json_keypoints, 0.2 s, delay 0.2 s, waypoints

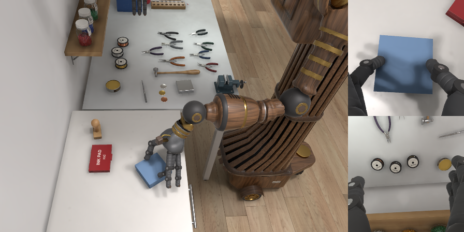R 697 -237 1115, 0 0 -100, 0 100 0, 126, tips 0 -75 145, 23 74 147, 0 74 147, -23 74 147. L 642 480 912, 54 34 -77, 54 -84 0, 62, tips 0 40 145, 23 -100 132, 0 -40 146, -23 -103 129. Camera 667 1010 1782, -9 -65 -75, -100 6 7
{"right": {"points": [697.3, -236.7, 1234.9, 697.4, -309.7, 1114.8, 697.5, -163.6, 1114.9], "thumb": [0.0, -75.3, 145.1], "index": [23.0, 73.6, 146.7], "middle": [0.0, 73.6, 146.7], "ring": [-23.0, 73.6, 146.7]}, "left": {"points": [577.7, 439.1, 1004.5, 664.4, 445.3, 912.0, 620.0, 514.6, 911.7], "thumb": [0.0, 40.2, 145.0], "index": [23.0, -99.7, 131.8], "middle": [0.0, -39.9, 146.4], "ring": [-23.0, -103.0, 128.6]}}

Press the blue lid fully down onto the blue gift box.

{"right": {"points": [700.7, -234.0, 1234.0, 700.7, -307.1, 1114.0, 700.7, -161.0, 1113.9]}, "left": {"points": [575.1, 440.1, 1028.7, 674.7, 425.0, 935.8, 603.6, 536.4, 935.5], "thumb": [0.0, 68.4, 144.0], "index": [23.0, -102.8, 129.5], "middle": [0.0, -68.3, 145.8], "ring": [-23.0, -103.4, 129.2]}}
